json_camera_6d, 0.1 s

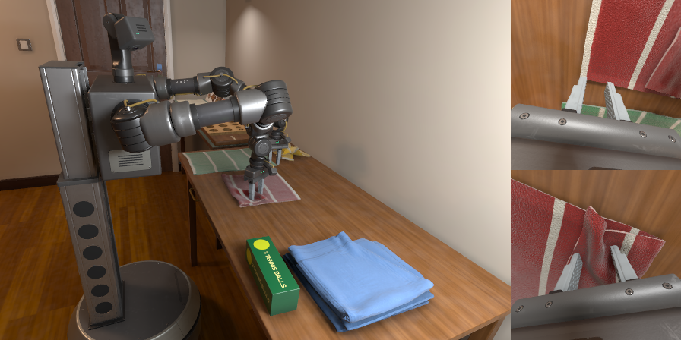R 2 96 1193, -6 91 41, -61 29 -74, 47. L 85 -37 1386, -6 91 41, -94 8 -32, 30. Base. Camera 1353, 6 -91 -41
{"right": {"position": [0.002, 0.096, 1.193], "rotation": [0.793, 0.296, -0.533, -0.606, 0.291, -0.740], "gripper": 0.047}, "left": {"position": [0.085, -0.037, 1.386], "rotation": [0.327, 0.403, -0.855, -0.943, 0.083, -0.322], "gripper": 0.030}, "base": [0.000, 0.000, 0.000]}

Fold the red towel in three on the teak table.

{"right": {"position": [0.002, 0.099, 1.192], "rotation": [0.793, 0.294, -0.534, -0.607, 0.292, -0.739], "gripper": 0.054}, "left": {"position": [0.085, -0.037, 1.386], "rotation": [0.327, 0.403, -0.855, -0.943, 0.085, -0.321], "gripper": 0.030}, "base": [0.000, 0.000, 0.000]}
